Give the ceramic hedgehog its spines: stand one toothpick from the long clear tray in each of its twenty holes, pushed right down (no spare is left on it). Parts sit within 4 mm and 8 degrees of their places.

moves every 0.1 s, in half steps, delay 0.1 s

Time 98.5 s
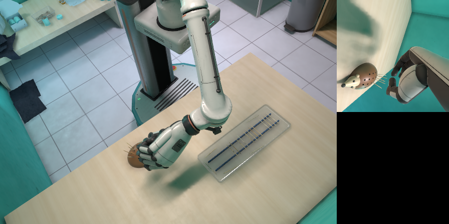C556 R461714354423551537464514408000t525553654i526581657m509562605r486557593l470555584e502612444

R565502508480518471500
R567504509480518471500
R566506510480516471500
R566506510480516471500
R567508513480518471500
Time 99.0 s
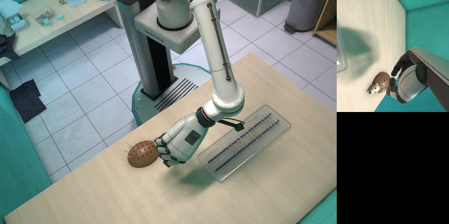C556 R480717356445575536453507412000t525553654i526581657m509562605r486557593l470555584e505608448

R567510511480518471500
R565512512482516472500
R565512512480516471500
R565514512480518471500
R565516512480516471500
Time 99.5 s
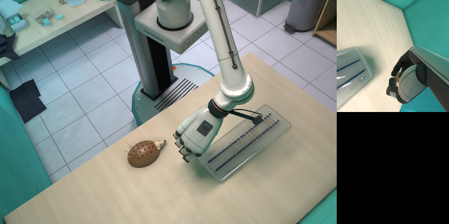C556 R500721358472592527441505419000t525553654i526581657m509562605r486557593l470555584e507603453

R567518513480516471500
R566518515480516471500
R566520515480516471500
R566526515482516472500
R562530513482516472500
